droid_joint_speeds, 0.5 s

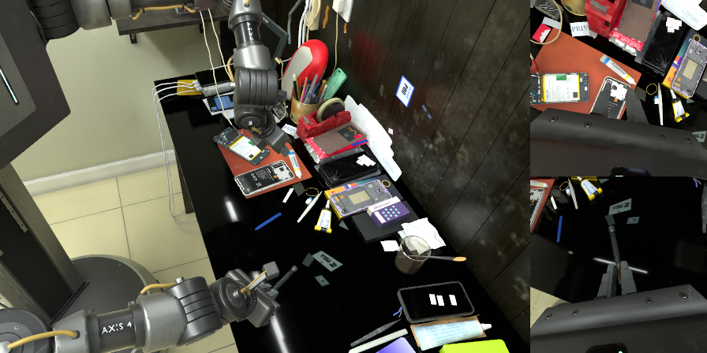R joints 68 2 -91 55 -37 0 -116, 630 104 56, 21 62 -75, 95 -32 0, 10. L joints 93 48 -123 108 -76 -32 37, 495 467 104, 23 43 -87, 90 -44 2, 26. Torso joints 757. Camera 763 -273 879, -25 61 -75, 91 42 4

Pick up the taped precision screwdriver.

[-0.31, 0.16, 0.22, 0.47, 0.62, 0.35, -0.32, 0.93, 0.37, 0.31, 0.36, 0.09, 0.18, 1.03, -0.42, 0.76, 0.000]
